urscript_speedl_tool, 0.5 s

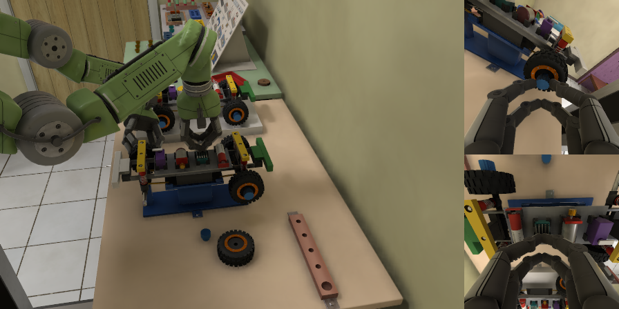R -75 506 761, -1 99 16, -98 2 -17, 0, tips 18 -4 144, 18 5 145, -18 5 145, -18 -4 145. L -236 591 835, 15 40 -90, -82 -45 -34, 17, tips 18 18 146, 18 -16 146, -18 -6 143, -18 5 144. Base. Camera 670, 0 58 81, 100 0 0

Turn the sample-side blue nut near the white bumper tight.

speedl(in_tool([0.000, 0.000, 0.000, 0.00, 0.00, 0.00]), a=5) # right
rq_move(255) # right
set_thumb([0.000, 0.000, 0.000]) # right
set_index([0.000, 0.000, 0.000]) # right
set_middle([0.000, 0.000, 0.000]) # right
set_ring([0.000, 0.000, 0.000]) # right
speedl(in_tool([0.012, -0.025, 0.001, 0.36, 0.04, 1.68]), a=5) # left
rq_move(251) # left
set_thumb([0.000, 0.000, 0.000]) # left
set_index([0.000, 0.000, 0.000]) # left
set_middle([0.000, 0.000, 0.000]) # left
set_ring([0.000, 0.000, 0.000]) # left
set_base([0.000, 0.000, 0.000])
